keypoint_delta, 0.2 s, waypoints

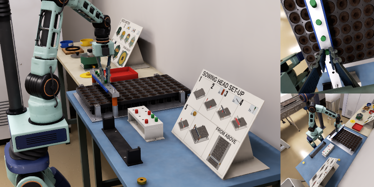R -194 629 1992, 0 100 0, 93 0 36, 13. Base. Camera 1656, -1 34 94, 100 4 0

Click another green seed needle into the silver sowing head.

R500500500487500495513500505 B500500500
